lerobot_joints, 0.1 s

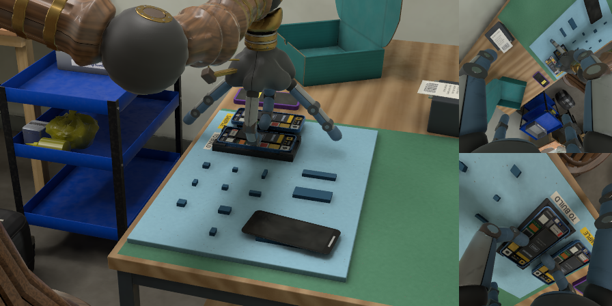R joints 8 74 -92 93 72 -89 -1, 600 143 32, 3 -1 -100, 7 100 -1, 42, tips 0 -31 163, 146 0 157, 0 30 163, -146 0 157. L joints -38 110 79 82 -108 -103 42, 738 285 449, 0 0 -100, 0 -100 0, 195, tips 0 110 179, 110 0 179, 0 -110 179, -110 0 179. Torso joints 338. Camera 794 -1040 629, -19 86 -47, 98 22 1
{"right_j1.pos": 8.4, "right_j2.pos": 73.8, "right_j3.pos": -92.3, "right_j4.pos": 92.8, "right_j5.pos": 71.7, "right_j6.pos": -88.8, "right_j7.pos": -1.1, "right_grip.pos": 21, "right_thumb_x.pos": 0.0, "right_thumb_y.pos": -31.0, "right_thumb_z.pos": 163.2, "right_index_x.pos": 146.2, "right_index_y.pos": 0.2, "right_index_z.pos": 157.3, "right_middle_x.pos": 0.0, "right_middle_y.pos": 30.4, "right_middle_z.pos": 163.2, "right_ring_x.pos": -146.0, "right_ring_y.pos": 0.0, "right_ring_z.pos": 157.2, "left_j1.pos": -38.0, "left_j2.pos": 109.9, "left_j3.pos": 78.5, "left_j4.pos": 81.5, "left_j5.pos": -108.5, "left_j6.pos": -103.5, "left_j7.pos": 42.2, "left_grip.pos": 100, "left_thumb_x.pos": 0.0, "left_thumb_y.pos": 109.7, "left_thumb_z.pos": 178.9, "left_index_x.pos": 109.7, "left_index_y.pos": 0.0, "left_index_z.pos": 178.8, "left_middle_x.pos": 0.0, "left_middle_y.pos": -109.8, "left_middle_z.pos": 178.8, "left_ring_x.pos": -109.8, "left_ring_y.pos": 0.0, "left_ring_z.pos": 178.8, "t1.pos": 338.0}

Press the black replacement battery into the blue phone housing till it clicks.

{"right_j1.pos": 9.0, "right_j2.pos": 73.9, "right_j3.pos": -92.3, "right_j4.pos": 93.5, "right_j5.pos": 71.8, "right_j6.pos": -89.0, "right_j7.pos": -1.1, "right_grip.pos": 23, "right_thumb_x.pos": 0.0, "right_thumb_y.pos": -34.0, "right_thumb_z.pos": 163.2, "right_index_x.pos": 146.0, "right_index_y.pos": 0.2, "right_index_z.pos": 157.5, "right_middle_x.pos": 0.0, "right_middle_y.pos": 33.4, "right_middle_z.pos": 163.2, "right_ring_x.pos": -146.1, "right_ring_y.pos": 0.0, "right_ring_z.pos": 157.7, "left_j1.pos": -38.0, "left_j2.pos": 109.9, "left_j3.pos": 78.5, "left_j4.pos": 81.5, "left_j5.pos": -108.5, "left_j6.pos": -103.5, "left_j7.pos": 42.3, "left_grip.pos": 100, "left_thumb_x.pos": 0.0, "left_thumb_y.pos": 109.7, "left_thumb_z.pos": 178.9, "left_index_x.pos": 109.7, "left_index_y.pos": 0.0, "left_index_z.pos": 178.8, "left_middle_x.pos": 0.0, "left_middle_y.pos": -109.8, "left_middle_z.pos": 178.8, "left_ring_x.pos": -109.8, "left_ring_y.pos": 0.0, "left_ring_z.pos": 178.8, "t1.pos": 338.0}
